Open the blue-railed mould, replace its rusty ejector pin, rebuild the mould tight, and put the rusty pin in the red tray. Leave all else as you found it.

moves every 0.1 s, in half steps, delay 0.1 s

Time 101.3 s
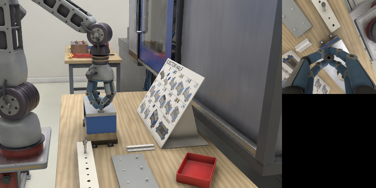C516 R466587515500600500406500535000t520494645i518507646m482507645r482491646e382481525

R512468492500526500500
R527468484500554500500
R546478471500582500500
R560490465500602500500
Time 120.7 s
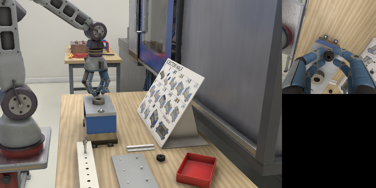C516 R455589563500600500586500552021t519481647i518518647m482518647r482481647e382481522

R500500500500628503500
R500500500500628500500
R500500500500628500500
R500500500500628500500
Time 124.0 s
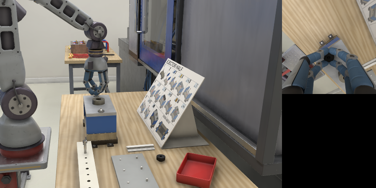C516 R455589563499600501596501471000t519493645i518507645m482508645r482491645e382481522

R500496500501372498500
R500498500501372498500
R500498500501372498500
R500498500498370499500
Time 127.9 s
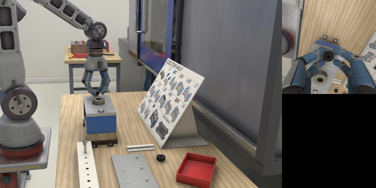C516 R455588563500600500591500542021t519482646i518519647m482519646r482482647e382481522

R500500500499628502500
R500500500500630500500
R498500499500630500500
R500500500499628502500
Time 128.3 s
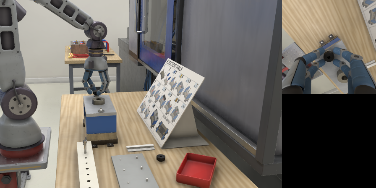C516 R455588563499600500590501455021t519482646i518519647m482519646r482482647e382481522

R500500500499628502500
R500500500500630500500
R500500500500630500500
R500500500500628500500
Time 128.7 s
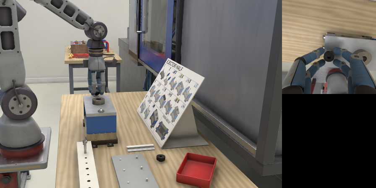C516 R455588563499600500521500402021t519482646i518519647m482519646r482482647e382481522

R500500500500628500500
R500500500500620500500
R500500500502580501500
hold
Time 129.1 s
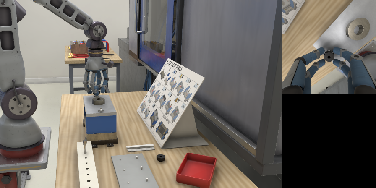C516 R455588563500600501439500421021t519482646i518519647m482519646r482482647e382481522

R500500500500506500500
hold
R500500500
hold
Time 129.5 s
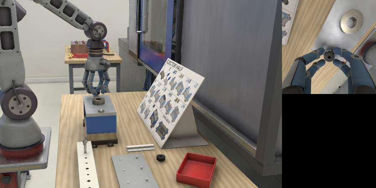C516 R455588563499600501428500431021t519482646i518519647m482519646r482482647e382481522

Rt500503500i500496500m500497500r500504500
Rt500504500i500495500m500495500r500505500
R500500500500502500500t500504500i500495500r500505500
Rt500504500i500495500m500495500r500505500
Rt500504500i500495500m500495500r500505500
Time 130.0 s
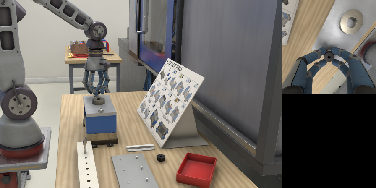C516 R455588563499600501427500432012t519486646i518514647m482514646r482486647e382481522

Rt500504500i500495500m500495500r500505500
R500500500500474500500t500504500i500494500m500495500r500501500
R500500500500428500500t500504500i500494499m500500499
R500500500500390500500t499500500i500495499m500498499r500503499
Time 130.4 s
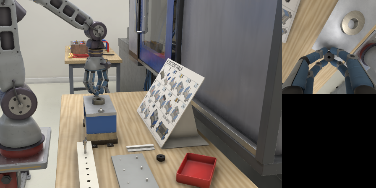C516 R455588563499600501436500424004t519490646i518510648m482510647r482488647e382481522

R500500500500374500500t499503498i500492496m500493497r500509496
R500500500501370498500t500507496i500486493m500487494r500515493
R500500500501370498500t500511495i500482491m500483492r500519491
R500498500501370498500
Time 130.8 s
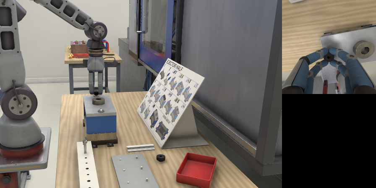C516 R455588563499600501516501401000t519492645i518508646m482508646r482491646e382481522

R500498500500370497500i500484492
R500498500501372498500r500516493
R500498500500372500500t499508496
R500498500500370500500
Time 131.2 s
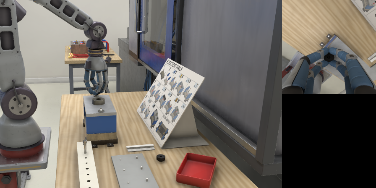C516 R455588563499600501587501451000t519493645i518508646m482507645r482492646e382481522

R500498500501370498500
R500498500501372498500
R500498500501372498500
R500498500500370497500
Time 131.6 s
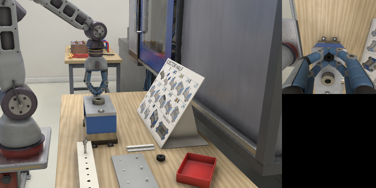C516 R455588563499600501593500537000t519493645i518508646m482507645r482492646e382481522

R500498500498370499500
R500498500500370500500
R500498500500370500500
R500498500501372498500
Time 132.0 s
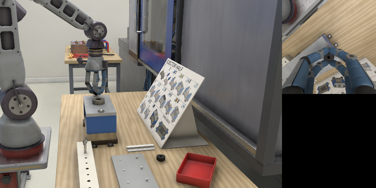C516 R455588563499600501529500596000t519493645i518508646m482507645r482492646e382481522

R500498500501372498500
R500498500500372500500
R500498500500370500500
R500496500501370498500
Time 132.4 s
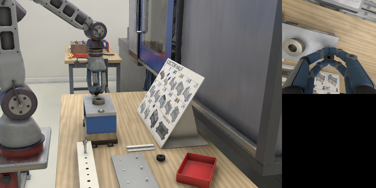C516 R455588563499600501444499583000t519493645i518508646m482507645r482492646e382481522

R500496500501370498500
R500494500500370497500
R500494500500370497500
R500492500501398498500
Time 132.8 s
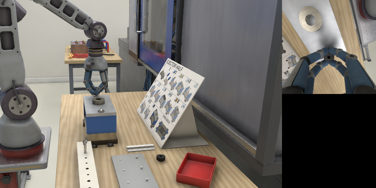C516 R455588563499600501400499508000t519493645i518508646m482507645r482492646e382481522

R502494501500446500500
R502494501
R500494500500498500500
hold
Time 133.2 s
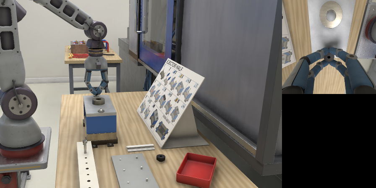C516 R455588563499600501404499473000t519493645i518508646m482507645r482492646e382481522

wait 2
R502496501500498500500t499503498i500491495m500492496r500510495
R502498501t499495500i500502498m500503499r500498498
R500500500500506500500t499490501i500510500m500510501r500491500
R500500500500550500500t500489501i500510500m500510501r500489500
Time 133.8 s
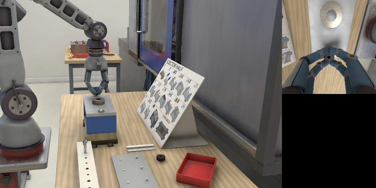C516 R455588563499600501404499472002t519491645i518509646m482509645r482491646e382481522

R500498500499596502500t500491501i500510501m500510501r500489501
R500500500499622502500t500497501i500505501m500505501r500495501
R500500500499628502500i500501500m500501500
R498502499500630500500t500501500i500499500r500501500
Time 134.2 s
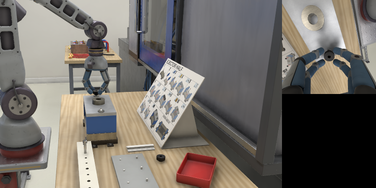C516 R455588563499600501403499525023t519480646i518519647m482519646r482480646e382481522

R500500500500630500500m500499500
R500500500500630500500r500501500
R500500500500630503500
R500500500500628503500
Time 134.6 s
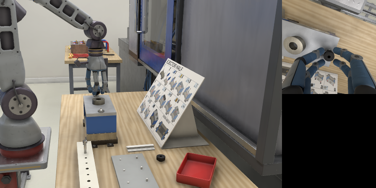C516 R455588563500600500460500591021t518481647i518519646m482519646r482481646e381481522

R500500500500628500500
R500500500500630500500
R500500500500630500500
R500500500500630503500
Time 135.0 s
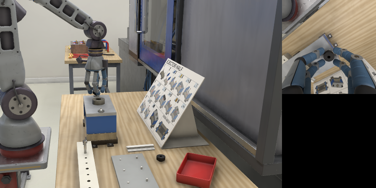C516 R455588563500600500546500589021t518481646i518519646m482519647r482481647e381481522

R500500500500628503500
R500500500500630500500
R500500500500630500500
R500500500500630500500
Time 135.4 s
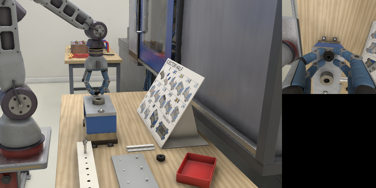C516 R455588563499600500598501519021t518481646i518519646m482519647r482481647e382481522

R500500500500628503500
R500500500499628502500
R500500500499630502500
R500500500500630500500
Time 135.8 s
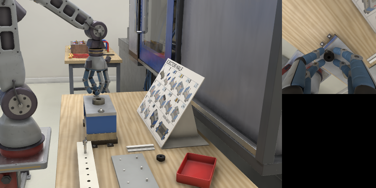C516 R455588563499600500577501436021t518481646i518519646m482519647r482481647e382481522

R500500500500622500500
R500500500500580500500
hold
hold
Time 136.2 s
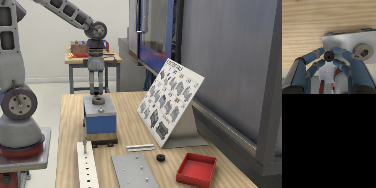C516 R455588563499600501509501400021t518481646i518519646m482519647r482481647e382481522

R500500500500500500500
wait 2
Rt500503500i500497500m500497500r500504500
Rt500505500i500495500m500495500r500505500
R500500500500502500500r500505500
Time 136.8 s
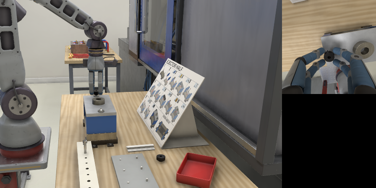C516 R455588563499600501506501400019t518483646i518517647m482518647r482483647e382481522

Rt500505500i500495500m500495500r500505500
Rt500505500i500495500m500495500r500505500
R500500500500494500500t500505500i500495500m500495500r500505500
R500500500500452500500t500505500i500495500m500499500r500501500
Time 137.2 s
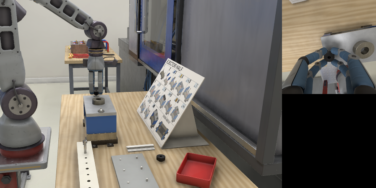C516 R455588563499600501506501400007t518489647i518512647m482513647r482487647e382481522

R500500500500404500500t500499500i500495500
R500500500500376500500t500499500i500494500r500500499
R500500500501372498500t500502499i500496498m500496498r500505498
R500500500501370498500t500508497i500490495m500489496r500512495
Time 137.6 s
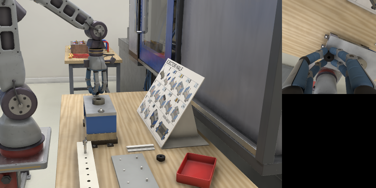C516 R455588563499600500565501424003t519490647i518509648m482512647r482487647e382481522

R498500499501370498500t500512495i500485492m500484493r500518493
R500500500498370499500t500512495i500483492m500484493r500518492
R500498500498370499500i500484492
R500498500500370500500
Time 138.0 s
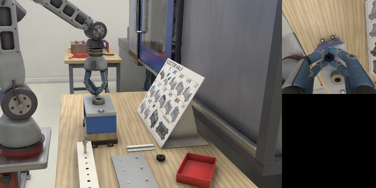C516 R455588563499600500600501503000t519494646i518508646m482508645r482491646e382481522

R500498500501370498500
R500498500501370498500
R500498500501370498500
R500498500500370500500
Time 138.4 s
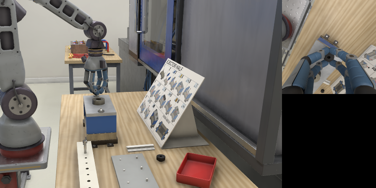C516 R455588563500600501560500580000t520494646i518508646m482508645r482491646e381481522

R500498500500370500500
R500498500498370499500
R500498500500372497500
R500498500501370498500
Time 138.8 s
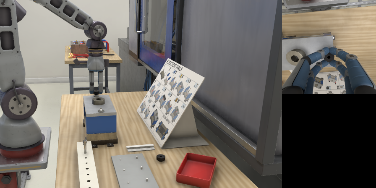C516 R455588563499600500475500597000t520494646i518508646m482508645r482491646e382481522

R500498500500370500500
R500498500500370500500
R500496500501370498500
R500496500501370498500
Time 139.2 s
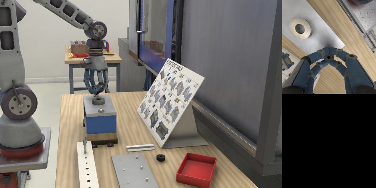C516 R455588563499600501409499540000t520494646i518507646m482508645r482491646e382481522

R500496500500378497500
R500498500498420499500
hold
hold
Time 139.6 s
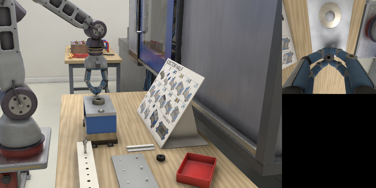C516 R455587563499600500404500473000t520494646i518507646m482508645r482491646e381481522

hold
R500490500
R499480502
R498470514500510500500
R495468533500522500500
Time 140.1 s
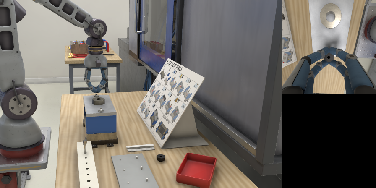C516 R455585563499600500404499473000t520494646i518507646m482508645r482491646e380481521

R487478563502538501500
R484494589502550501500
R481518598500558500500
R485540588500560500500
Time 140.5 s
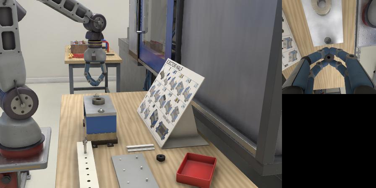C516 R453581574499600501400499496000t520494646i518507646m482508645r482491646e383481522

R489570562502562501500
R495594536502562501500
R497606519502562501500
R498608514502560501500
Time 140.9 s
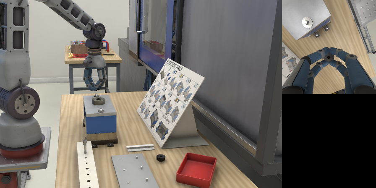C516 R450594587500600500407500538000t520494646i518507646m482508645r482491646e393481531

R497602513500556500500
R498592511500550500500
R499570507500534500500
R500548503501518498500
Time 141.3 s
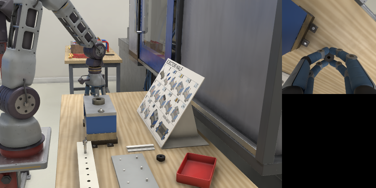C516 R450614590499600500429500570000t520494646i518507646m482508645r482491646e404484542

R500532500501506498500
R500524500
R500514500
hold
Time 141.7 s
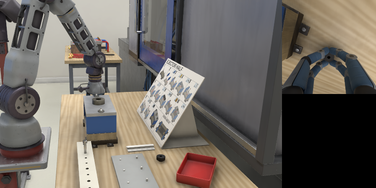C516 R450622591500600501435499576000t520495645i518507646m482507645r482491646e408486547

hold
Rt499508496i500486493m500487494r500515493
Rt499500498i500495496m500496497r500506496
Rt499484501i500513500m500513501r500488500
Rt499473501i500525501m500525501r500476501
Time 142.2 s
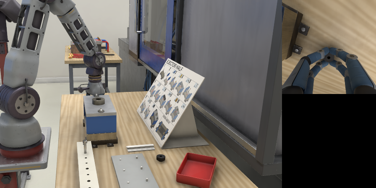C516 R450622591500600501435499576000t520493645i518508645m482508645r482491645e408486547

Rt499473502i500528502m500527502r500474502
R501494498500502500500m500519501
R500466497500510500500t500492500i500512500m500508500
R501430496500522500500t500499500i500504500m500502500r500496500
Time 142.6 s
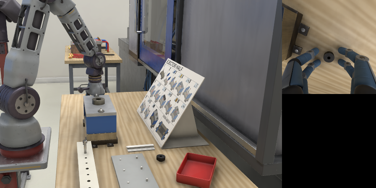C516 R450622590500600501436499577052t519465647i518534647m482534647r482466647e408486547

R501404490500546500500i500499500r500500499
R504396483499566502500m500499500r500501500
R504392477499578502500t500501500
R504394474499580502500
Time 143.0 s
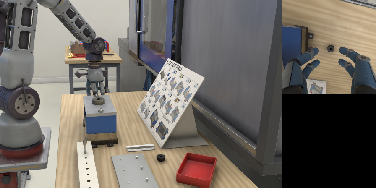C516 R450603588500600500466500594053t519465647i518535647m482534647r482465646e399482536

R503398466500580500500
R508408454500580500500
R512438431500580500500
R518468409499580502500
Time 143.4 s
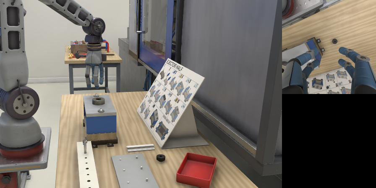C516 R452583580500600501521499598052t519466647i518534647m482534647r482465647e387481525

R520490395499580502500
R522496392499580502500
R521498391500580500500
R521500394498578499500
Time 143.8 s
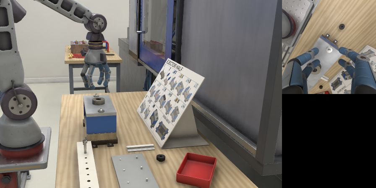C516 R456581560499600501570500571052t519466647i518534647m482534647r482466647e378481520

R520508398497576500500
R519522408497572500500
R513534440497550500500
R507540474498526499500
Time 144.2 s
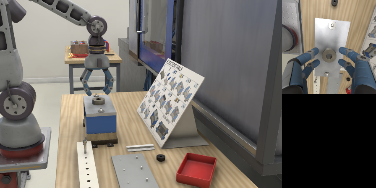C516 R459583540500600501596500527052t519466647i518534647m482534647r482466647e374482522

R502540494
R500530500
R500518500
hold
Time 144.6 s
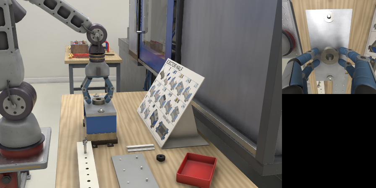C516 R460590539500600500598500521052t519466647i518534647m482534647r482466647e378481523

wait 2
R502500501t500504500i500496500m500496500r500504500
R504502501t500505500i500495500m500495500r500505500
Rt500505500i500495500m500495500r500505500
Rt500505500i500495500m500495500r500505500
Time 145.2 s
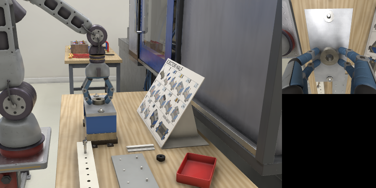C516 R460590539500600500598500521047t519469647i518532647m482531647r482468647e379481523

Rt500505500i500495500m500495500r500505500
Rt500505500i500495500m500495500r500505500
Rt500505500i500495500m500495500r500505500
Rt500501500i500495500m500495500r500505500
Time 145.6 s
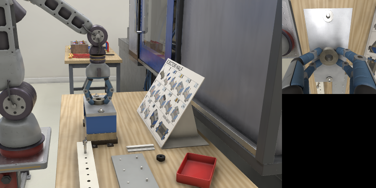C516 R460591539500600500598500521035t519475647i518526647m482526647r482474647e379481523

Rt500501500i500499500m500499500r500501500
Rt500515494i500479492m500479492r500521492
Rt500530486i500460479m500461479r500540479
R500498500t500534483i500455473m500455473r500545473
R500492500r500544475
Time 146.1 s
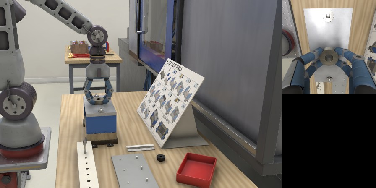C516 R460591539500600500598500521029t519478646i518523646m482522646r482477646e379481523

R500484500t499535481i500452470m500453470r500547470
R500476500t499536480i500451467m500451468r500549468
R500470500
R500464500
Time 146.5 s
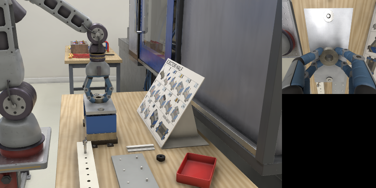C516 R460588539500600500598500521028t519478646i518523646m482522646r482478646e378481523

R500464500
R500466500
R500472500
R500480500
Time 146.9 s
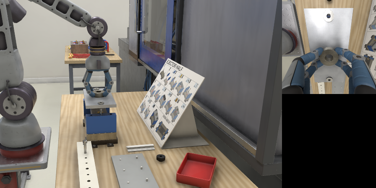C516 R460583539500600500598500521028t519478646i518523646m482522646r482478646e375482522

R500488500
hold
hold
hold
R509486529
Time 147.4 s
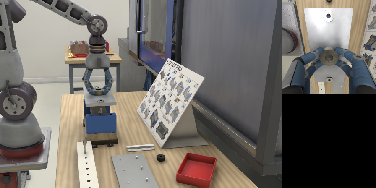C516 R460581539500600500598500521028t519479646i518523646m482522646r482478646e374482522

R520478560
R529476586
R531482593
R532486597
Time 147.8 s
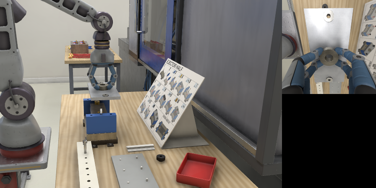C516 R464578551500600500598500521028t519479646i518523646m482522646r482478646e379481522

R532486597
R534486598
R534486598
R534486598502500501500
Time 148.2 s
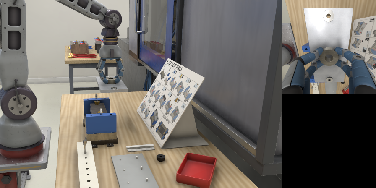C516 R471577571500600500598500521028t519479646i518523646m482522646r482478646e391481527

R532486597
R532486597
R531488596
R531498593
